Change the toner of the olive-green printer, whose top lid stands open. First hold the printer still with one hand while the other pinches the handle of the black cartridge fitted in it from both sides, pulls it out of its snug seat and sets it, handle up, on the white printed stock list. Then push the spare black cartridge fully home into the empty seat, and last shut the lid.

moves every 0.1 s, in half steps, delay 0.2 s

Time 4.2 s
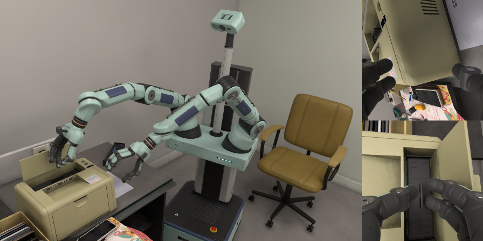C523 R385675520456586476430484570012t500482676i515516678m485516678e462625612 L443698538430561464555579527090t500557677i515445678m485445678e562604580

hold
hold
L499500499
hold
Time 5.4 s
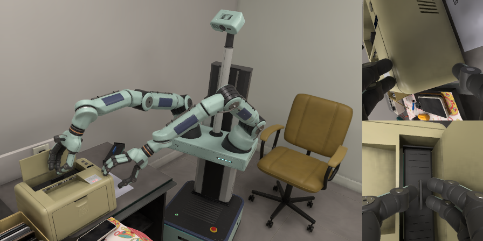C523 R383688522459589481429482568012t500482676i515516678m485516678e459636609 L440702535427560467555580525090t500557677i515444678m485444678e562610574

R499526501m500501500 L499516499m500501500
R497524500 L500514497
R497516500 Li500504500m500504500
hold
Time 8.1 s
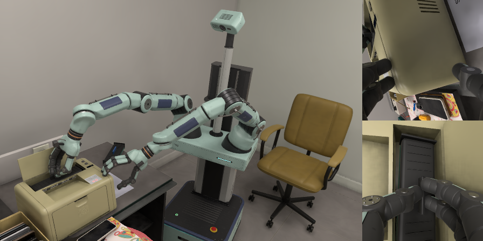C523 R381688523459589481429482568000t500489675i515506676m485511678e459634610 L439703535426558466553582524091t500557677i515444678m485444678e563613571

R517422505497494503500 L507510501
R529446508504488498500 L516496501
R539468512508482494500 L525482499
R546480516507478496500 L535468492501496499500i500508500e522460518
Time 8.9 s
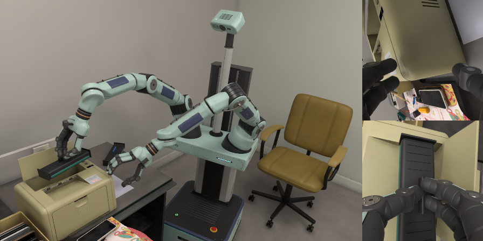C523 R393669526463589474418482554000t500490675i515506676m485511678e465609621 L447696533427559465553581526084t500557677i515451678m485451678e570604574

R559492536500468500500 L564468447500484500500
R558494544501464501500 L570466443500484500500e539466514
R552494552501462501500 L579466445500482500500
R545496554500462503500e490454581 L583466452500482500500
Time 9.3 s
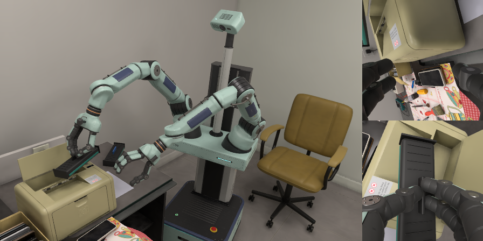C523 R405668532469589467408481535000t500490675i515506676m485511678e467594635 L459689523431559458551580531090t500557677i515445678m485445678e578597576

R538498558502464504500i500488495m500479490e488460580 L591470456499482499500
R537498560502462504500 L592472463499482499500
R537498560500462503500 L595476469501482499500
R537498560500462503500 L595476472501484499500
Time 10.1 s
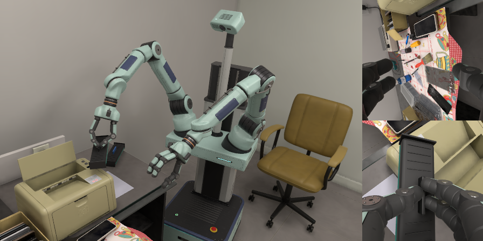C523 R423668557486588454405475480000t500490675i515506677m485511678e465580667 L499676506444559442541580543090t500557677i515445678m485445678e601584583

R530512550500468503500 L528494494
R524526542500474503500
R515552528499480501500
R506576517499488501500 L500502500
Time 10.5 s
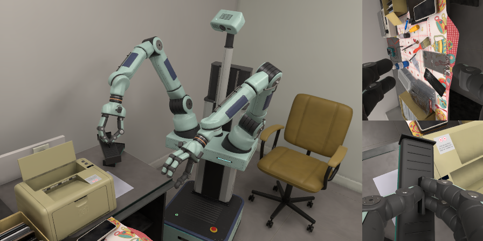C523 R429670566494587451413471460000t500490675i515506677m485511678e465578677 L507675504446559440539581545090t500557677i515445678m485445678e606582584

R499596507
R496602499499498501500
R493594496499500501500
R494580497
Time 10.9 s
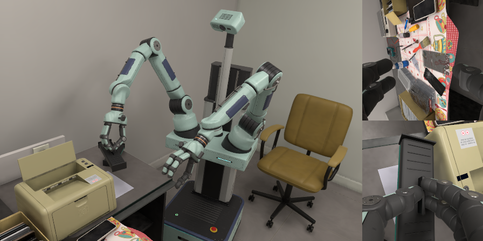C523 R430687569497587450416470454000t500490675i515507677m485511678e460582673 L507675504447559440539580545090t500557677i515445678m485445678e605582584

R496560499499502501500
R499540499
R499520501
hold
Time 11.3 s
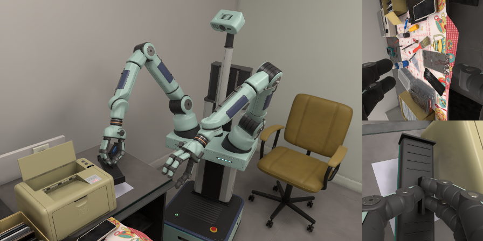C523 R429704568496586449417469455000t500490675i515507677m485511678e455587667 L507675504447559440539580545090t500557677i515445678m485445678e605582584

hold
Ri500488495m500478489
hold
R500500500
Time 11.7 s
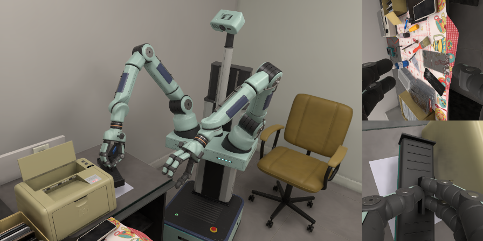C523 R429705568495586449416469455000t500490675i515507677m485511678e454587666 L506675504447559440539580545090t500557677i515445678m485445678e605582584

R499506499496496502500
R496512499490492502500
R494520500487492502500
R494530500490492502500
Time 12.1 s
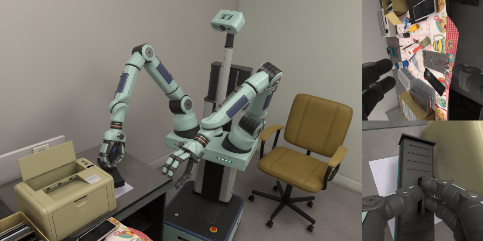C523 R429707567496585447418467454000t500490675i515506677m485511678e452589667 L507675504447559440539580545090t500557677i515445678m485445678e605582584

R497544500
R500552500497498500500
R501542501
R501528501
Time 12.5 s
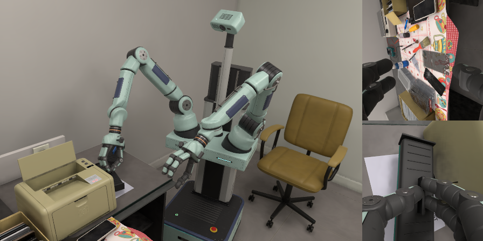C523 R428715567498582443420464452000t500490675i515506677m485511678e444595667 L507675504447559440539580545090t500557677i515445678m485445678e605582584

R500516500
R500512500
hold
R500504503
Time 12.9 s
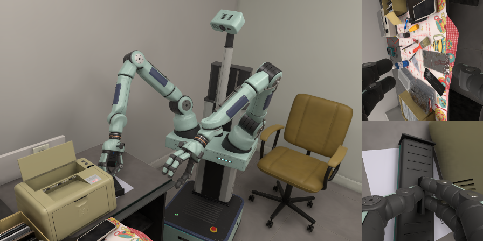C523 R428721567498581442420464452000t500490675i515506677m485510678e442598666 L507675504447559440539580545090t500557677i515445678m485445678e605582584

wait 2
R499500501t500520489i500490495m500480490
R500498500t500509496i500495498m500491496
R501486501t500499500i500501500m500500501
R504468504m500501500
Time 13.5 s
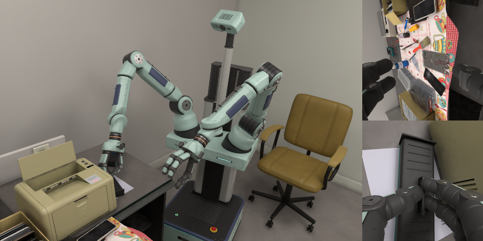C523 R428721567498581442420464452000t500490675i515506677m485511678e441598666 L507675504447559440539580545090t500557677i515445678m485445678e605583584

R505448513501502501500i500501500
R505442527503506500500t500498500i500503500m500501499
R501454545504514498500t500493501i500509501m500505500
R496472565507520498500t500491501i500511501m500507500
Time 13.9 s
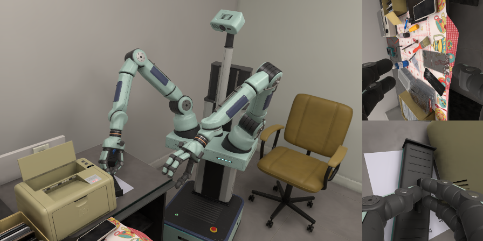C523 R429713569497582442419464453000t500489675i515507677m485511678e447592670 L507675504447559440539580545090t500557677i515445678m485445678e605582584

R493486584511526497500t500494501
R489494597513530495500t500497500
R486498602513534495500t500499500
R485498604513534493500
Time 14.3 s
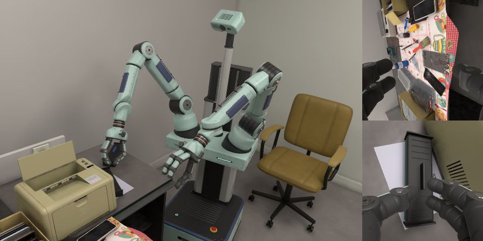C523 R427708586489585449411468467015t500480676i515518678m485518678e458582676 L507675504447559440539580545090t500557677i515445678m485445678e605582584

R485498604513534493500
R483500605513534493500
R485500604513534493500
R485500601511534491500e522488543
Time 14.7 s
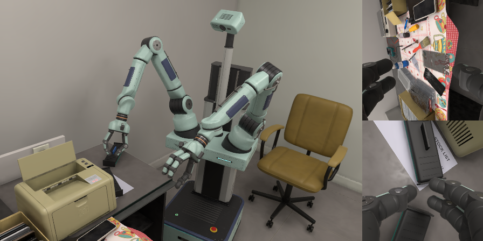C523 R425708605482589458405474485016t500480676i515519678m485518678e467576683 L507675504447559440539580545090t500557677i515445678m485445678e605582584

R484500592511532491500
R484500581510528493500
R490500557507520493500
R494500538504512496500
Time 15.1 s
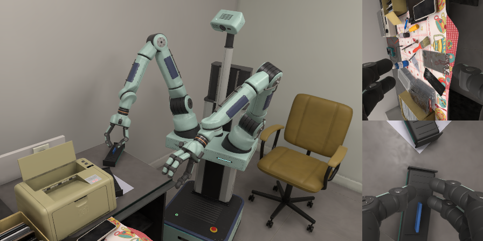C523 R421707626479593468402480506016t500480676i515519678m485519678e472574692 L506675504447559440539580545090t500557677i515445678m485445678e605582584

R495500520
R499500507503502500500
hold
R499500499
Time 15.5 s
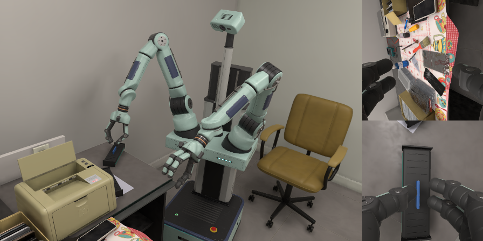C523 R420707633480594472402483513016t500480676i515519678m485519678e472574695 L507675504447559440539580545090t500557677i515445678m485445678e605582584

hold
hold
R500510503
R500524506t500505498i500497499m500497499
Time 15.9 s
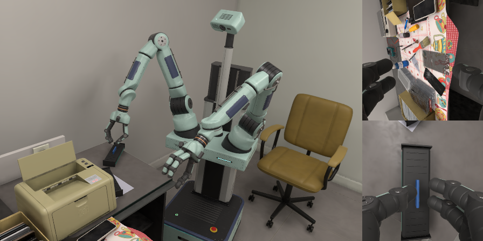C523 R420707633479594473402483513016t500480676i515519678m485519678e472574695 L507675504447559440539580545090t500557677i515445678m485445678e605582584

R500540508t500501500i500499500m500499500
R499546507t500503499i500497499m500498499
R500544506t500508497i500493498m500493498
R500536503t500499501i500500501m500500501
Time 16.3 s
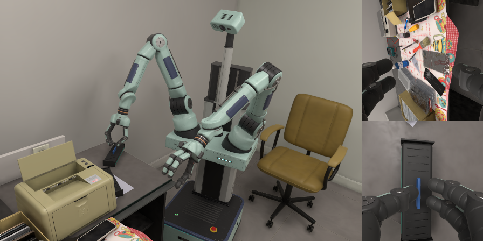C523 R420714634479594473402483513012t500482676i515517677m485517677e469575689 L507675504447559440539580545090t500557677i515445678m485445678e605582584

R501526501t500501500i500499500m500499500
R500520500t500495502i500503501m500503501
hold
R500504500i500502501
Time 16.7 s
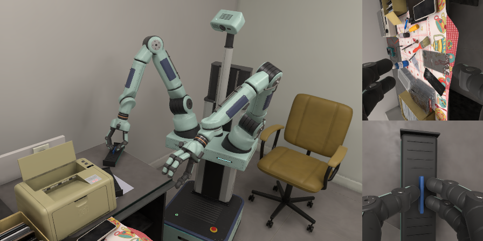C523 R420721635479594473402483513009t500484676i515515677m485516677e465577684 L507675504447559440539580545090t500557677i515445678m485445678e605582584

Rt500498501
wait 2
Rt500501501i500496500m500498501
Rt500503501i500495500m500496501
Rt500503501i500495500m500495500
Rt500504501i500494500m500494500
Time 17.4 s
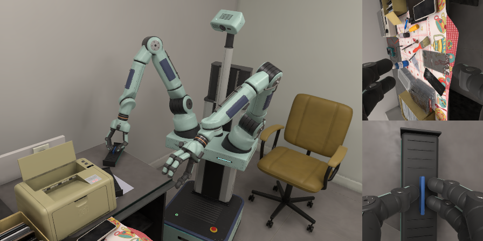C523 R420721635479594473402483513009t500484676i515515678m485516678e464578684 L507675504447559440539580545090t500557677i515445678m485445678e605582584

Rt500504501i500499500m500497500
Rt500504498i500496498m500496498
Rt500513493i500488494m500488494
Rt500521488i500481491m500481491
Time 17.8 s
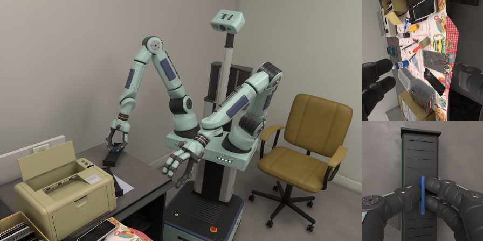C523 R420721635480594473402483513003t500488677i515513679m485513679e465578684 L507675504447559440539581545090t500557677i515445678m485445678e605582584

Rt500523487i500480491m500480491
Rt500521489i500482492m500482492
R500502500t500516492i500486494m500487494
Rt500517492m500486494
Rt500520490i500484493m500484493
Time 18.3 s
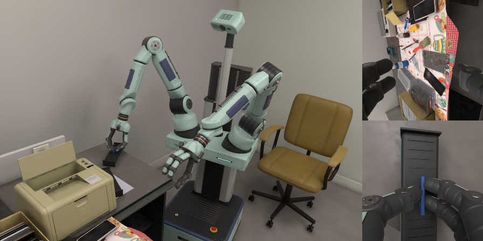C523 R420721635479594473402482513000t500488676i515511678m485511678e464578683 L507675504447559440539581545090t500557677i515445678m485445678e605582584

Rt500522488i500482492m500482492
Rt500523487i500481491m500481491
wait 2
R500490500
R500474500
R499450499
R501430496500502500500
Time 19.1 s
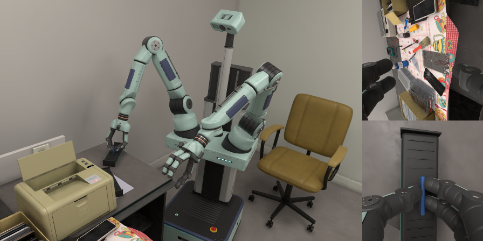C523 R420719635479594473402483513000t500489676i515511678m485511678e466577685 L506675504447559440539580545090t500557677i515445678m485445678e605583584

R499414480500504500500
R497410462500506500500
R496410444500510500500
R497410434500512500500
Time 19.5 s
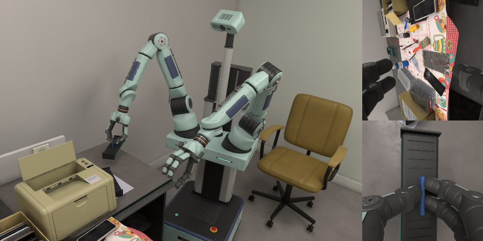C523 R420704631479594473403483516000t500489676i515511678m485511678e473573696 L507675504447559440539580545090t500557677i515445678m485445678e605582584

R496410428500512500500
R495412427499512501500
R495418421500512500500
R495424415500514500500
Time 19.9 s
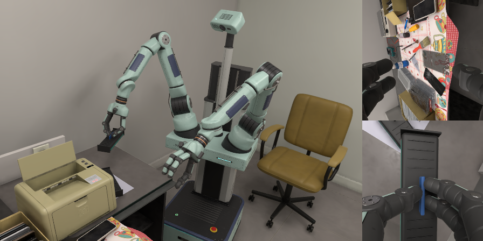C523 R419686617476594475405482524000t500489676i515511678m485511678e475573698 L507675504447559440539580545090t500557677i515445678m485445678e605582584

R494436407500516500500
R493448403499516501500
R494462395499516501500
R494474393499518501500
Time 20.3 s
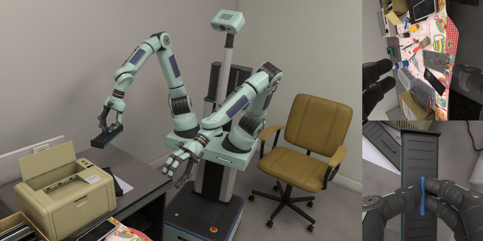C523 R417671595474594479408483536000t500489676i515511678m485511678e475572685 L507675504447559440539580545090t500557677i515445678m485445678e605582584

R494486390499520501500
R492494388499520501500
R491496390500518500500
R490496391499518501500
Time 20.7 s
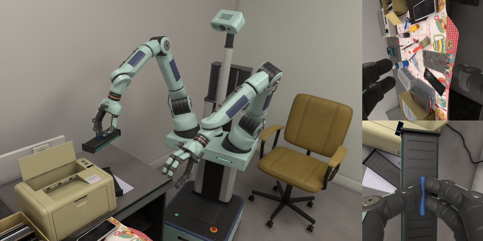C523 R416669575471594482414482547000t500489676i515511678m485511678e476576662 L507675504447559440539581545090t500557677i515445678m485445678e605582584

R481498392496518502500
R473498395496516502500
R459498404494514503500
R452496414495512506500
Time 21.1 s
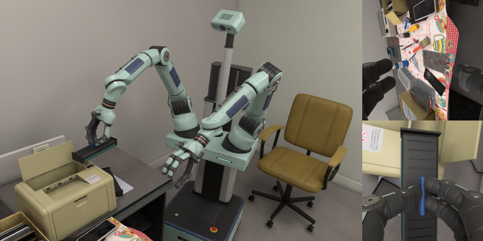C523 R412669552469594486420483558000t500489676i515511678m485511678e476587639 L507675504447559440539581545090t500557677i515445678m485445678e605582584

R444496428493510507500
R442496439492506506500
R439496448492506506500
R442496456492504506500
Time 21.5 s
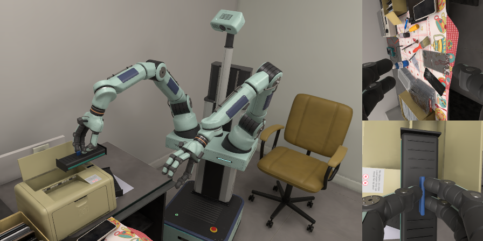C523 R401670536465593485425483564000t500489676i515511678m485511678e472602623 L507675504447559440539581545090t500557677i515445678m485445678e605582584

R448496462493504504500
R452494466493504504500
R461496471493502507500
R470496480492502509500
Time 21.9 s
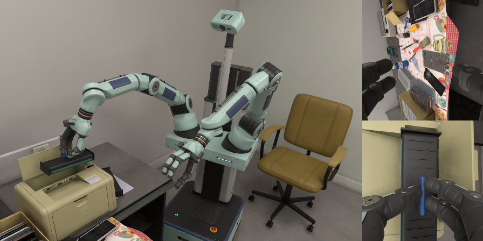C523 R390670528463591482428484568000t500489676i515511678m485511678e465619614 L506675504447559440539581545090t500557677i515445678m485445678e605582584

R484494488492502506500
R493494496494500503500
hold
hold
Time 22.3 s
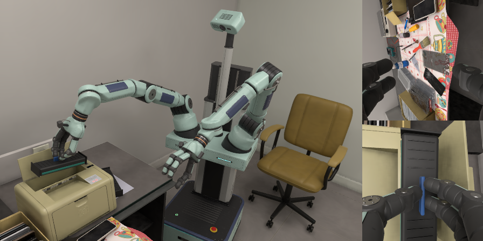C523 R386670525459589479429484569000t500489676i515511678m485511678e463622613 L506675504447559440539580545090t500557677i515445678m485445678e605582584

hold
hold
R493504496497500503500
R486516489497498503500
R483530489
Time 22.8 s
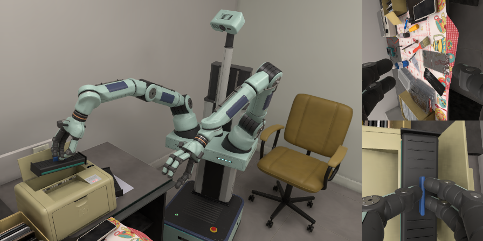C523 R385671524458588478429484569000t500489676i515511678m485511678e464621613 L507675504447559440539580545090t500557677i515445678m485445678e605582584

R487542490
R493548496504498498500
R497554497506498497500
R497556497506498497500
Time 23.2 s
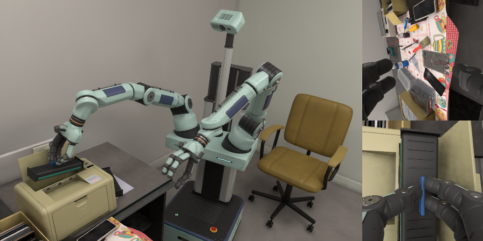C523 R382678523458588477429484568000t500489676i515511678m485511678e461629611 L506675504447559440539580545090t500557677i515445678m485445678e605582584

R499552499504498498500
R500538500
R501526499501498499500
R503520500
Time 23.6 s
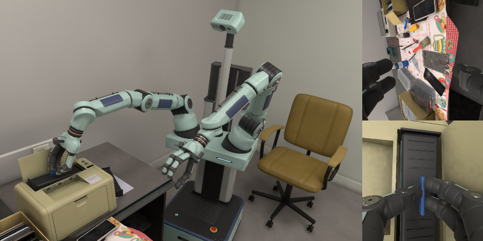C523 R382690522460590480427482566000t500489676i515511678m485511678e460635609 L506675504447559440539580545090t500557677i515445678m485445678e605582584

R500520500500500500500
R501518501
R500516500
R500512500t500524487i500484493m500482492
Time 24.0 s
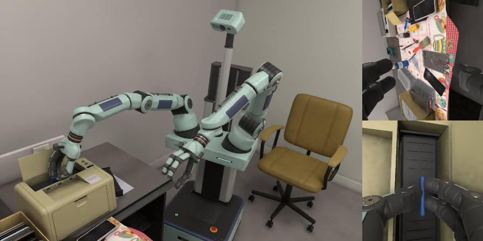C523 R382695522461590481427482566000t500488676i515509677m485511677e460635609 L507675504447559440539580545090t500557677i515445678m485445678e605582584

hold
hold
R500508500t500512495i500492497m500491497
R500500500t500499500i500499500m500499500
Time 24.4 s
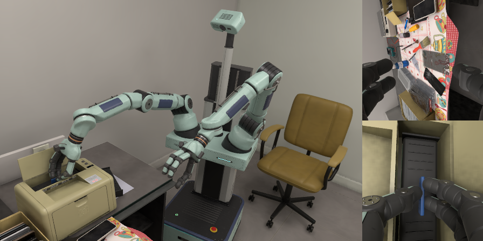C523 R382695522460590481427482566000t500488676i515509677m485510677e460635609 L507675504447559440539581545090t500557677i515445678m485445678e605582584

R500492500i500500499m500501500
R501482499i500501500
R501470499497502500500t500500499m500501499
R504468498499506499500i500502500
R501478499t500497500i500505500m500503500
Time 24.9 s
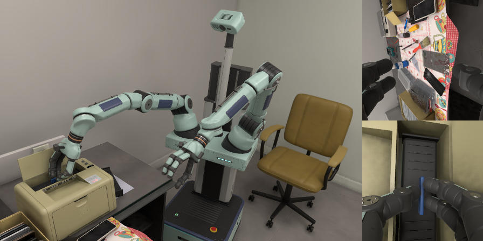C523 R382692522461590480427483567002t500487676i515510677m485512677e460635609 L507675504447559440539580545090t500557677i515445678m485445678e605582584

R501496499500502500500t500496501i500505501m500504501
Ri500505501
R501498501
Rt500499500m500502500
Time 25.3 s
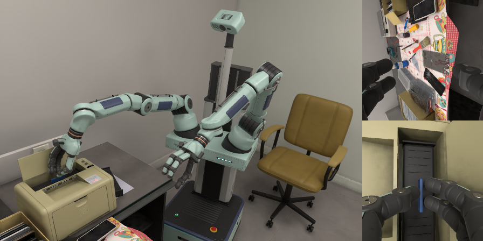C523 R383689522460590481429483568009t500483676i515515678m485515678e460637608 L507675504447559440539580545090t500557677i515445678m485445678e605582584

Rt500499500
Rt500502500i500498500m500499500
R503500497499500499500t500505500i500495500m500496500
R504502496498498496500
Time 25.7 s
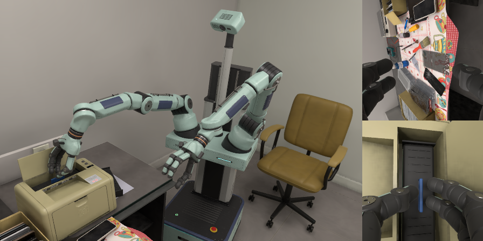C523 R382689522460590481429483568012t500482676i515516678m485517678e460637608 L507675504447559440539580545090t500557677i515445678m485445678e605582584

R504508498t500505500i500495500m500496500
R501512499t500505500i500495500m500496500
R501516499t500505500i500495500m500496500
R500520500t500503500m500496500
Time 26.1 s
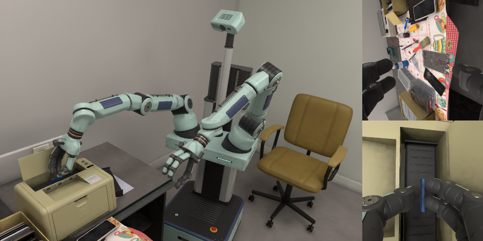C523 R383690521462590480428485568001t500488676i515511678m485512678e459638608 L506675504447559440539580545090t500557677i515445678m485445678e605582584

R501526501t500502499i500498499m500499500
R503532500t500509496i500492497m500494498
R503532497t500518491i500486494m500488496
R503530497t500519490i500485493m500487496
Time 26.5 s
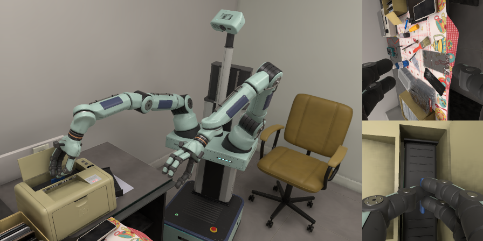C523 R383691522461590479428485568000t500492676i515507678m485507676e460635609 L507675504447559440539581545090t500557677i515445678m485445678e605582584

Rt500512494i500490495m500492498
hold
Rt500520488i500484491m500486495
R503518497i500483491
R501496499
